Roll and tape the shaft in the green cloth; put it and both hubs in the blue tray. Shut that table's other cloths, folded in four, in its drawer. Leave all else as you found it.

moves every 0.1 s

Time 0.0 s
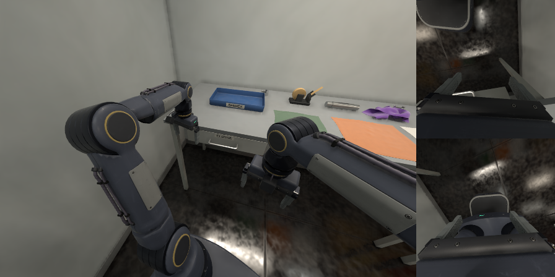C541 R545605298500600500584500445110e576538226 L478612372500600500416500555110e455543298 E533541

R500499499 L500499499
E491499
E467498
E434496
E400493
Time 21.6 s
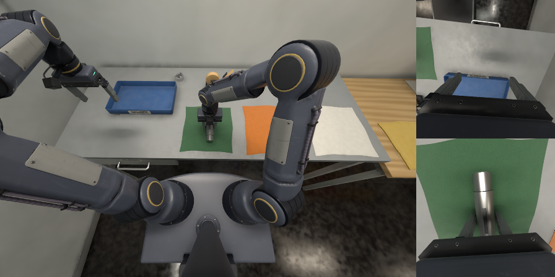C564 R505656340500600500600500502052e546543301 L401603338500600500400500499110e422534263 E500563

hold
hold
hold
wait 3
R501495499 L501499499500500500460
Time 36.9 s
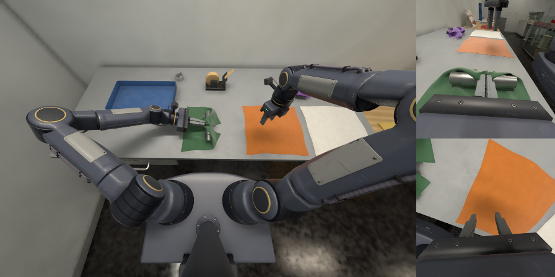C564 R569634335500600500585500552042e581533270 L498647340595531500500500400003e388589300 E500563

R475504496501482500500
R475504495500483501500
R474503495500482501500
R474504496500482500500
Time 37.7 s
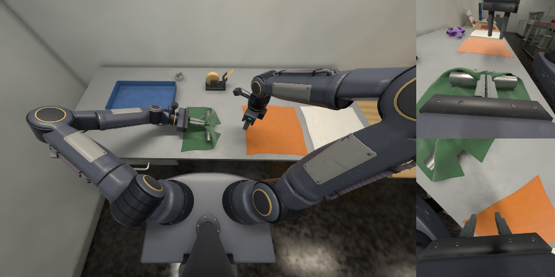C564 R547637332501600500548500588042e578533275 L498647340595531500500500400003e388589300 E500563

R475504495500482501500
R474504496500482501500
R474503496500482500500
R475503496500482500500
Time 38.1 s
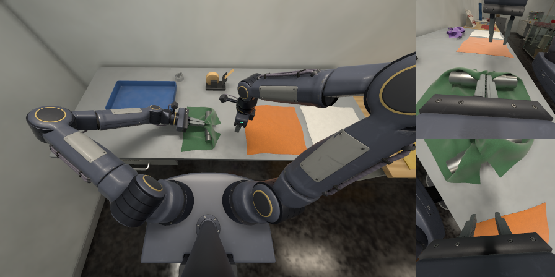C564 R537639330500600500523500597042e575534280 L498647340595531500500500400003e388589300 E500563

R477504496500482500500
R478506496500482501500
R481506497501484501500
R484507497501487500500
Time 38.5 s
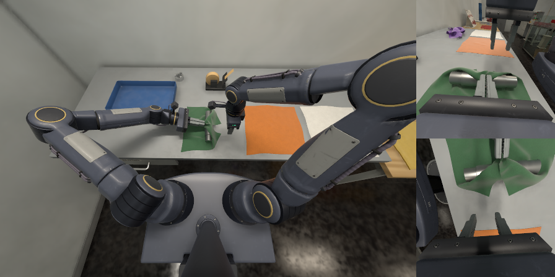C564 R527641329500600500498500600042e572535285 L498647340595531500500500400003e389589300 E500563

R483510497500492500500
R481515498
R482519498
R485521499
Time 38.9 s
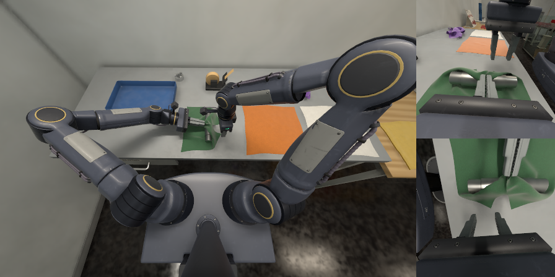C564 R520647328500600500491500600042e566538291 L498647340595531500500500400003e389589300 E500563

R491518499
R494514499
R497511499
R498511499
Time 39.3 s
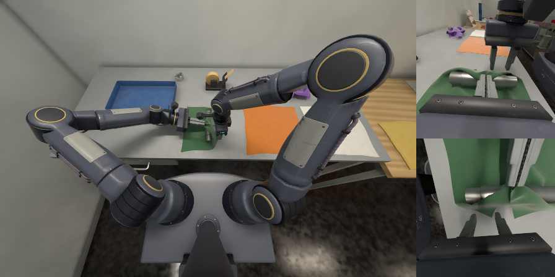C564 R517654328500600500491500600042e562540296 L498647340595531500500500400003e389589300 E500563

R499511499
R500511499
R501509499
R501508499
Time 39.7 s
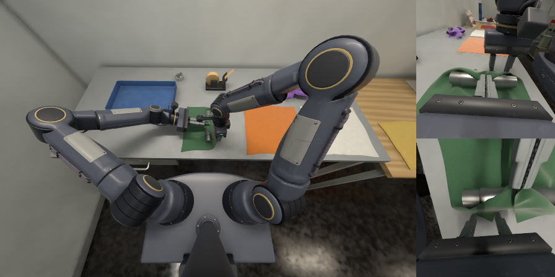C564 R516659328500600500491500600042e560542299 L498647340595531500500500400003e389589300 E500563

hold
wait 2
R501501499500500500497
hold
hold
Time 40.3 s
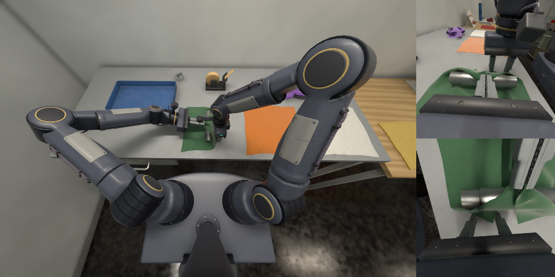C564 R516660328500600500491500600042e560542300 L498647340595531500500500400003e389589300 E500563

hold
R501501499500500500497
hold
R501501499500500500497
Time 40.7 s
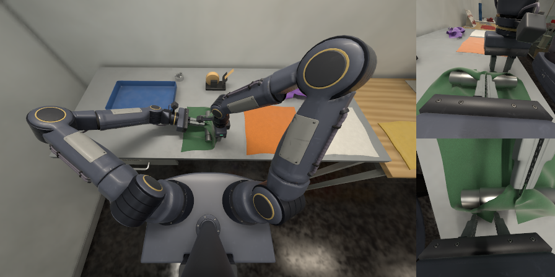C564 R516660328500600500491500600035e560542300 L498647340595531500500500400003e389589300 E500563

hold
R501501499500500500497
hold
R501501499500500500497
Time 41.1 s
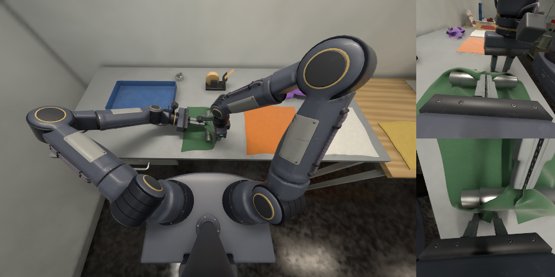C564 R516660329500600500491500600029e560542300 L498647340595531500500500400003e389589300 E500563

hold
R501501499500500499497
hold
R501501499500501500497
